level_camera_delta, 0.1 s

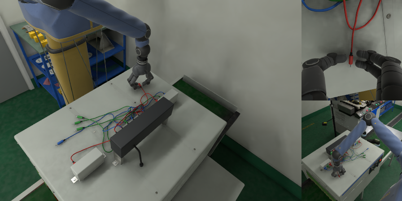R 16 873 904, 0 100 0, -90 0 -44, 23, tips 0 -24 159, 15 21 160, -15 20 160. Base. Camera 887, 7 74 67, 100 -9 0

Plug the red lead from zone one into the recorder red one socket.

R500506501500499500493t500503500i500495500m500495500 B500500500
